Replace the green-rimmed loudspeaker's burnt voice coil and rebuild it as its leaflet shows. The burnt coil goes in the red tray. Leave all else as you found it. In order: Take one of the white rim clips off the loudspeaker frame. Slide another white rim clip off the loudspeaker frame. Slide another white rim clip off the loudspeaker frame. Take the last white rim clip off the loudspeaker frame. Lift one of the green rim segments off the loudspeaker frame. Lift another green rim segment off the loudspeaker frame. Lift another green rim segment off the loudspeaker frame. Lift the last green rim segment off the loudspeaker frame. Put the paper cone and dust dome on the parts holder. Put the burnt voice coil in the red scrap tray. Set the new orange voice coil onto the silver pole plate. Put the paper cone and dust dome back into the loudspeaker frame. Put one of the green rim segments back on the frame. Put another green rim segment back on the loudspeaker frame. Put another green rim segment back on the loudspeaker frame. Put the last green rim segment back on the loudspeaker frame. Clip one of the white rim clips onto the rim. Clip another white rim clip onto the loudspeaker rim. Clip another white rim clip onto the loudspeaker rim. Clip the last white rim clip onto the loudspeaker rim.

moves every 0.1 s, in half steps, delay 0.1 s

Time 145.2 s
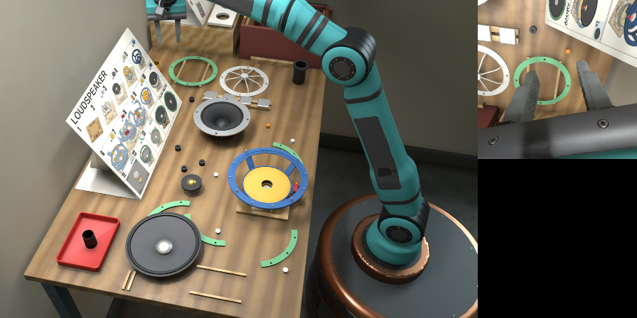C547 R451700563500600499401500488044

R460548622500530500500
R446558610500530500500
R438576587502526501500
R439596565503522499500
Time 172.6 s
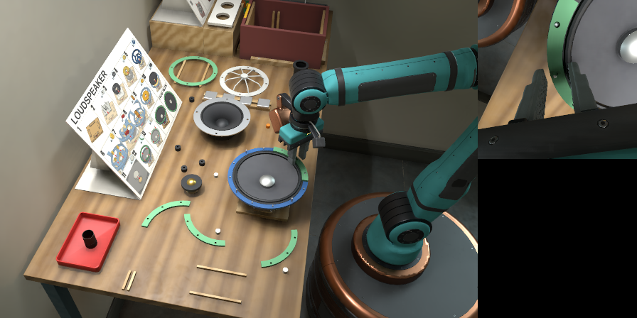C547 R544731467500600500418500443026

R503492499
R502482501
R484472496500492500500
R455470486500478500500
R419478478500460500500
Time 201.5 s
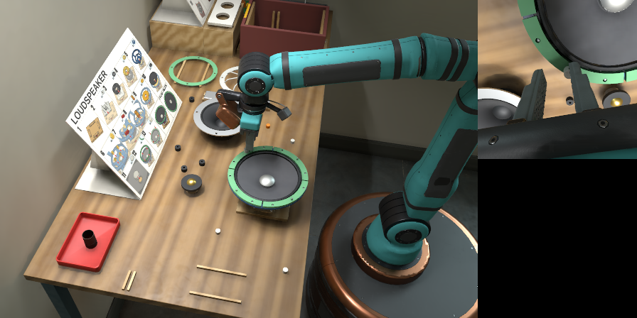C547 R516725479499600500481500402028

R593524584
R595540584501500498500
R591556580
R585568577
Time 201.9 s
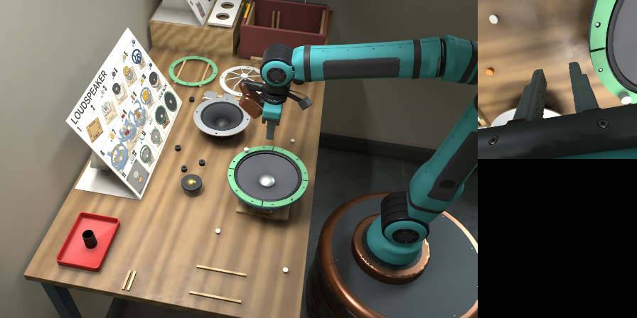C547 R531731493500600499481499402028

R583574573
R579578571
R565570556
R548560540
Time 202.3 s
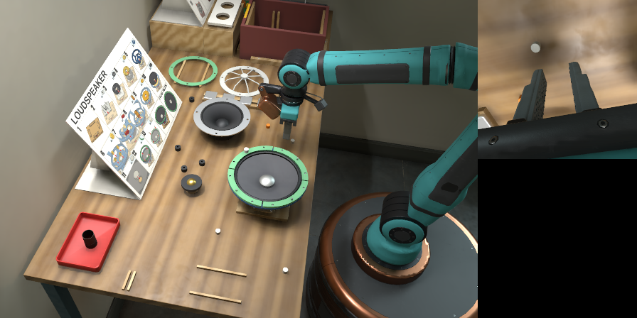C547 R544744505500600499481499402028

R527538522
hold
hold
hold
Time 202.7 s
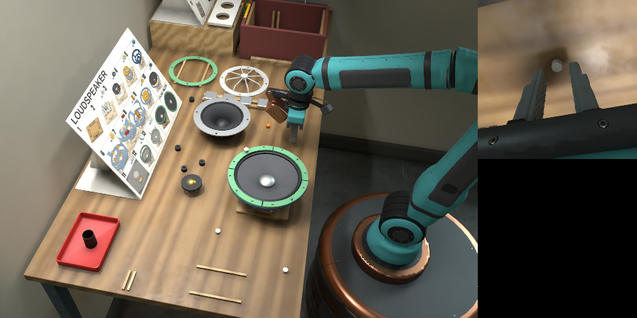C547 R547749507500600500481500402028

hold
R502516501
R502532501
R502534501
R501524498
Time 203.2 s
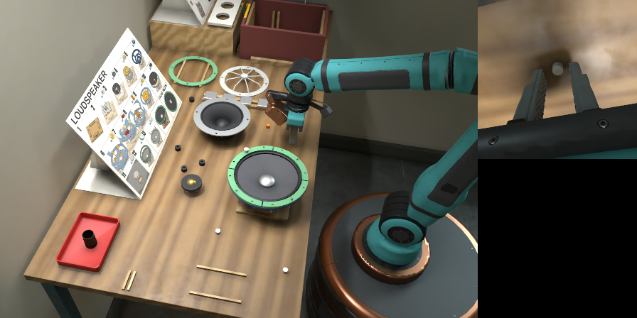C547 R547753508500600500481500402028

hold
R501504498
hold
R502498501500500500472
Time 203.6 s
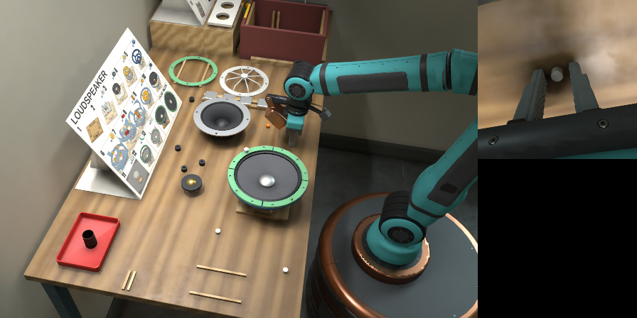C547 R547754507500600500481500402028

R502498501
hold
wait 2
R503490499
R502480496
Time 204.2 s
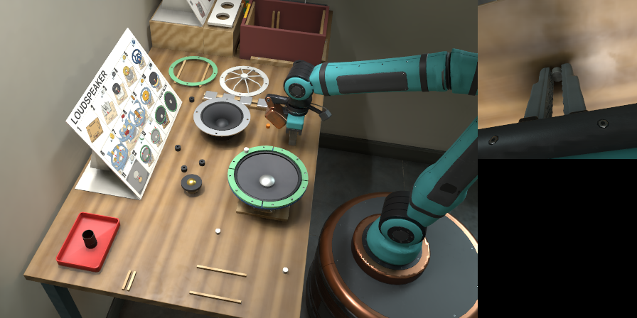C547 R547754508500600500481500402012

R502460485
R500442468
R498426446
R498420426
